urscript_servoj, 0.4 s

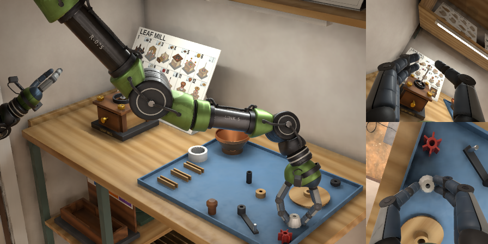R joints 39 29 48 -34 -52 -148, 467 -642 24, -30 -7 -95, -46 89 7, 25, tips 0 -22 145, 12 20 146, -12 21 146. L joints -3 -40 97 152 -75 -55, 334 181 247, 92 12 37, -6 -89 44, 30, tips 0 24 145, 12 -23 146, -12 -23 146. Torso joints 783. Base. Camera -571 -1283 880, 64 63 -44, 70 -72 -3
servoj([0.6839, 0.5118, 0.8305, -0.5931, -0.9117, -2.5825]) # right
rq_move(204) # right
set_thumb([0.000, -0.022, 0.145]) # right
set_index([0.012, 0.020, 0.146]) # right
set_middle([-0.012, 0.021, 0.146]) # right
servoj([-0.0539, -0.7007, 1.6870, 2.6599, -1.3028, -0.9538]) # left
rq_move(195) # left
set_thumb([0.000, 0.024, 0.145]) # left
set_index([0.012, -0.023, 0.146]) # left
set_middle([-0.012, -0.023, 0.146]) # left
set_torso([0.783])
set_base([0.000, 0.000, 0.0000])

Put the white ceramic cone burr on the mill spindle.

servoj([0.6851, 0.5051, 0.8523, -0.5851, -0.9249, -2.5949]) # right
rq_move(236) # right
set_thumb([0.000, -0.004, 0.139]) # right
set_index([0.012, 0.007, 0.142]) # right
set_middle([-0.012, 0.006, 0.142]) # right
servoj([-0.0528, -0.7011, 1.6876, 2.6593, -1.3031, -0.9527]) # left
